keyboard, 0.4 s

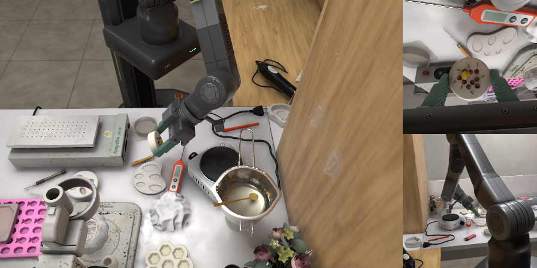R -105 693 525, -64 76 -8, 10 -3 -99, 63. Camera 789, 1 78 62, 100 -1 0

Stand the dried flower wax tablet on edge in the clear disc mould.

> a9 f12 w37 q1 j11 x8
